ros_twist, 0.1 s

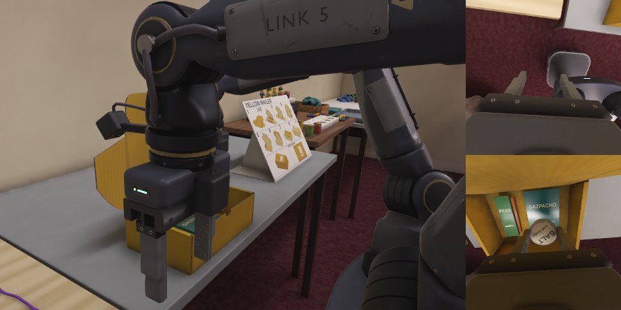R 497 -44 117, 0 0 -100, -3 -100 0, 54. L 292 314 182, 0 0 -100, -1 -100 0, 70. Base. Camera 108 554 396, 46 -85 -28, -87 -49 5

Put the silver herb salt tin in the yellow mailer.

right_twist: {linear: {x: 0.051, y: 0.004, z: -0.149}, angular: {x: 0.00, y: 0.00, z: 0.04}}
right_gripper: {position: 0.047}
left_twist: {linear: {x: -0.003, y: 0.000, z: 0.001}, angular: {x: 0.00, y: 0.00, z: 0.00}}
left_gripper: {position: 0.070}
cmd_vel: {linear: {x: 0.000, y: 0.000}, angular: {z: 0.00}}
